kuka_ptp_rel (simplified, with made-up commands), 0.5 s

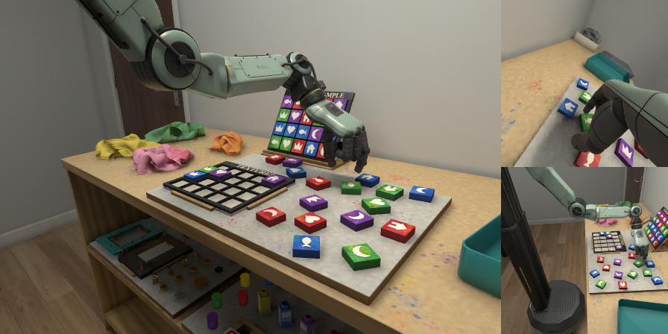R joints 5 30 59 -37 -83 93, 698 -174 75, 12 -1 -99, -4 -100 1, 33, tips 20 20 149, 19 92 150, 8 53 89, -13 48 79. Torso joints 798. Base. Camera -26 -542 348, 68 65 -33, 68 -73 -5

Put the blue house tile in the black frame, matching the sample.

PTP_REL {A1 3.70, A2 7.02, A3 -13.60, A4 -0.18, A5 9.06, A6 2.99}
GRIP(33.3)
